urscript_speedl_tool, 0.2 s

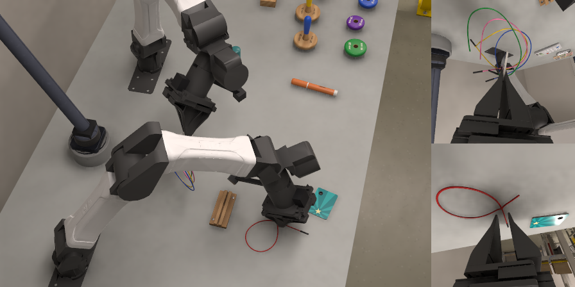R 99 1259 661, 36 91 -19, 44 1 90, 18. L -100 1098 792, -51 68 -53, 48 -29 -83, 2. Camera 1278, -3 82 57, 100 4 0

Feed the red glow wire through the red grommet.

speedl(in_tool([0.010, 0.002, 0.025, -0.02, -0.03, 0.01]), a=5) # right
rq_move(194) # right
speedl(in_tool([0.000, 0.000, 0.000, 0.00, 0.00, 0.00]), a=5) # left
rq_move(255) # left
